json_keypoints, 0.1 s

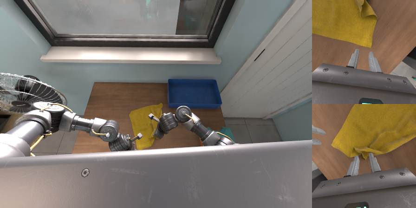R 340 -20 79, 7 28 -96, 90 -42 -6, 30. L 258 123 58, 9 -16 -98, -96 -26 -4, 29. Base. Camera 116 -6 855, 48 -3 -88, -6 -100 0
{"right": {"points": [331.7, -53.1, 194.5, 317.5, -9.4, 80.9, 362.6, -30.4, 78.0]}, "left": {"points": [248.1, 141.6, 175.7, 234.9, 116.2, 56.6, 282.0, 129.1, 58.7]}, "base": [0.0, 0.0, 0.000]}

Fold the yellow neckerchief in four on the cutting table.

{"right": {"points": [331.8, -50.7, 194.4, 317.5, -7.1, 80.7, 362.7, -28.2, 78.0]}, "left": {"points": [247.5, 142.8, 175.5, 234.3, 117.2, 56.5, 281.5, 130.1, 58.6]}, "base": [0.0, 0.0, 0.079]}
